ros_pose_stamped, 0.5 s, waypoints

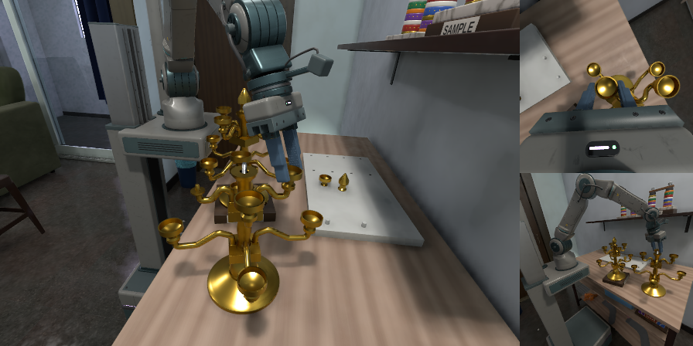R 450 -501 255, 29 -17 -94, -44 -90 3, 40. Base. Camera 439 -885 439, -9 89 -45, 99 12 3
pose: {position: {x: 0.4495, y: -0.5013, z: 0.2551}, orientation: {x: 0.960, y: -0.219, z: 0.166, w: 0.053}}
gripper: {position: 0.0404}
base: {forward: 0.0000, left: 0.0000, turn_left: 0.000}

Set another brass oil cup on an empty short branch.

pose: {position: {x: 0.4493, y: -0.5015, z: 0.2528}, orientation: {x: 0.960, y: -0.219, z: 0.167, w: 0.052}}
gripper: {position: 0.0564}
